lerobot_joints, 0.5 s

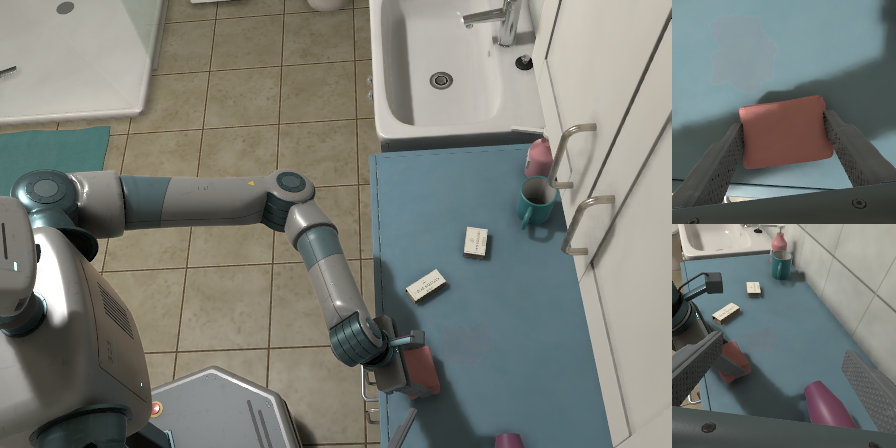R joints 24 38 20 126 79 -96 170, 567 -334 1114, 62 59 -51, 68 -73 -2, 128. L joints 66 -1 -81 95 -139 96 78, 595 -152 887, 42 -7 -91, -17 -99 0, 84. Torso joints 732. Camera 419 -508 2156, 10 50 -86, 93 -35 -9
{"right_j1.pos": 24.2, "right_j2.pos": 37.7, "right_j3.pos": 20.1, "right_j4.pos": 126.2, "right_j5.pos": 79.3, "right_j6.pos": -95.9, "right_j7.pos": 169.7, "right_grip.pos": 100, "left_j1.pos": 65.7, "left_j2.pos": -0.6, "left_j3.pos": -81.2, "left_j4.pos": 95.1, "left_j5.pos": -138.9, "left_j6.pos": 95.9, "left_j7.pos": 78.4, "left_grip.pos": 65, "t1.pos": 732.0}

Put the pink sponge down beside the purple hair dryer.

{"right_j1.pos": 24.2, "right_j2.pos": 37.7, "right_j3.pos": 20.1, "right_j4.pos": 126.1, "right_j5.pos": 79.3, "right_j6.pos": -95.9, "right_j7.pos": 169.7, "right_grip.pos": 100, "left_j1.pos": 64.5, "left_j2.pos": -1.3, "left_j3.pos": -83.4, "left_j4.pos": 94.9, "left_j5.pos": -139.8, "left_j6.pos": 95.1, "left_j7.pos": 80.2, "left_grip.pos": 65, "t1.pos": 732.3}
